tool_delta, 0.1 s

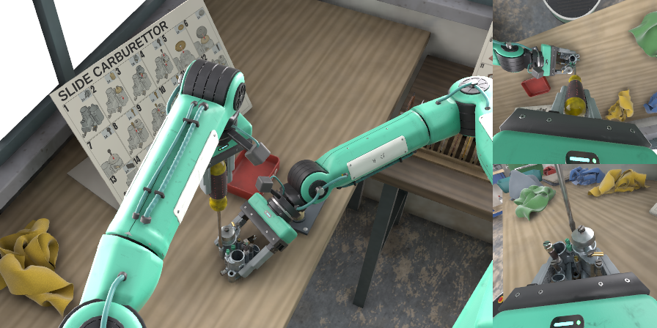R -33 1033 647, -72 46 -52, -58 1 82, 75. L -56 793 644, -2 100 2, -82 -1 -58, 31. Base. Camera 1053, -1 76 65, 100 1 0

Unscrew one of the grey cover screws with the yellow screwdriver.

R500500500500500500490 L501500500502499540469 B500500500
